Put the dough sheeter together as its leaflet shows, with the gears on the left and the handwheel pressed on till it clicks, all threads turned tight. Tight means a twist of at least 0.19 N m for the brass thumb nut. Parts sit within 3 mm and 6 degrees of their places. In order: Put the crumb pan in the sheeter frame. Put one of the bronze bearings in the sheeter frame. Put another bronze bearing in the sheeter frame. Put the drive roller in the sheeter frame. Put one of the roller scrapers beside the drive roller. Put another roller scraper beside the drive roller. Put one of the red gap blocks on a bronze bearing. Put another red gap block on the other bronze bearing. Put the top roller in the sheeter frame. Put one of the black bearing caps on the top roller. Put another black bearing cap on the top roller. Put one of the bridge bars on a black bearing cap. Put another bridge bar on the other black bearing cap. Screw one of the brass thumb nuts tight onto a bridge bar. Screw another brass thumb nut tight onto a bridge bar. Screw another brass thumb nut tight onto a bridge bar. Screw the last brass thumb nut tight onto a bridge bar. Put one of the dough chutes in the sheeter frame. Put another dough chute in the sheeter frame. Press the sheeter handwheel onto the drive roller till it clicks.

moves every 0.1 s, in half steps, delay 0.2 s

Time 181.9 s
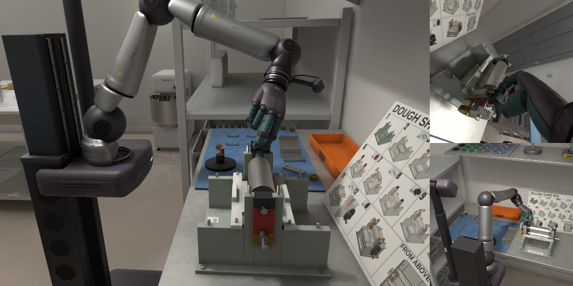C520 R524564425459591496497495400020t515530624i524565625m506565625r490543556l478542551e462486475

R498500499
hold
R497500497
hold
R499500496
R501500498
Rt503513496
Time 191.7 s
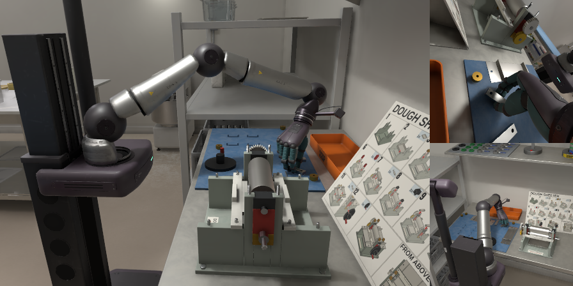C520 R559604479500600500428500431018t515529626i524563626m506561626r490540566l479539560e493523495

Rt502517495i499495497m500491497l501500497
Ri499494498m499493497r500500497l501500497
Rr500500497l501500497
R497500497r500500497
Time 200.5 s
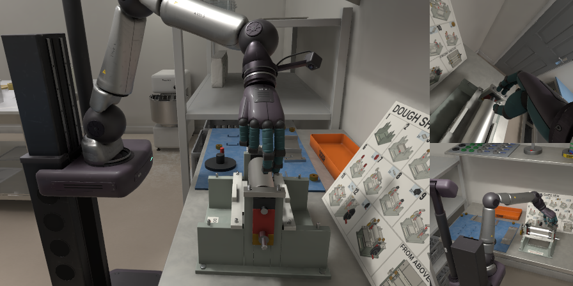C520 R524558388499600498497498400030t514524625i524569626m506569625r490540566l479539559e452481466

R542510631
R542516629
R544522629
R543532627
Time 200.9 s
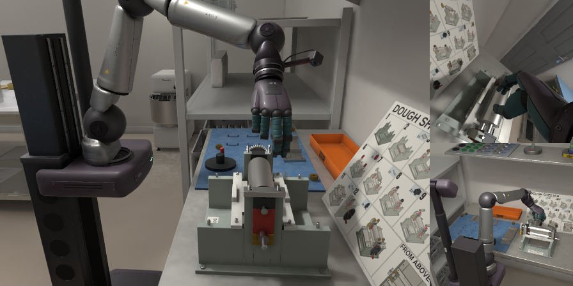C520 R531559407499600499498499400030t514524625i524569626m506569625r490540566l479539559e451481469

R542538625502498499500
R541546621
R541548619
R541550619
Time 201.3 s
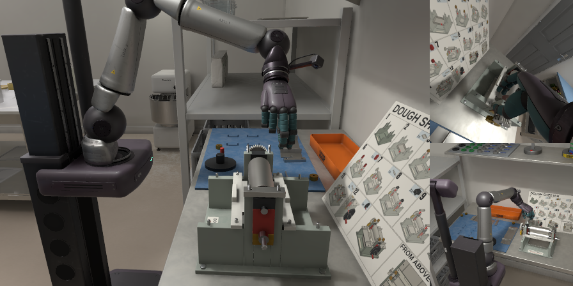C520 R540565431499600499498499400030t514524625i524569626m506569625r490540566l479539559e456483476

R541552621
R541552621
R541552621502498499500
R541550619
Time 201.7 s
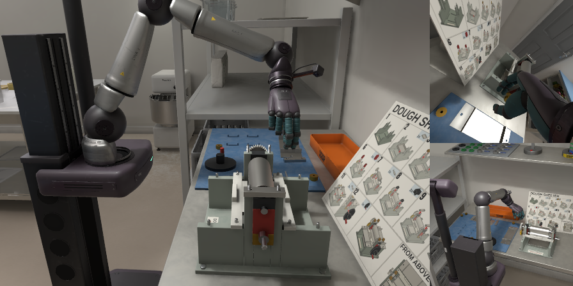C520 R547573451499600499499499400030t514524625i524569626m506569625r490540566l479539559e464488483

R541550619
R540550617
R540550615
R537546608501498498500
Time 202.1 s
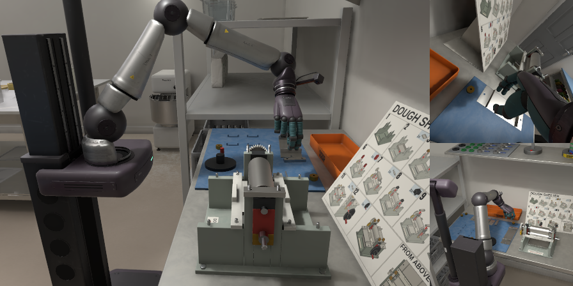C520 R554582472499600500499500400030t514524625i524569626m506569625r490540566l479539559e472496491

R532542599
R526542584
R520544565
R513544544
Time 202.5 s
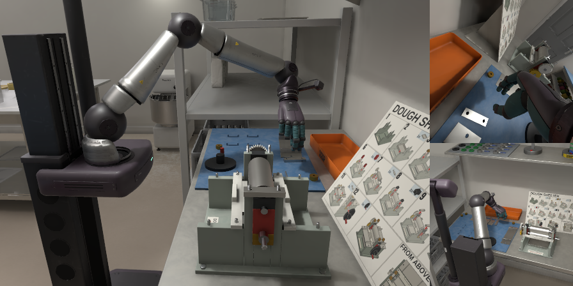C520 R561590490500600500500500400030t514524625i524569626m506569625r490540566l479539559e479506499

R508538525
R504528511
hold
R501506502
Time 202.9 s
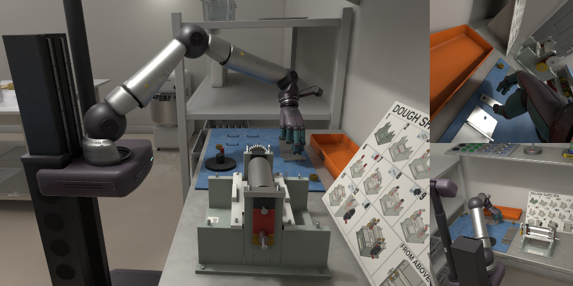C520 R563596497500600500500500400030t514524625i524569626m506569625r490540566l479539559e481511502

hold
R498500499
hold
hold
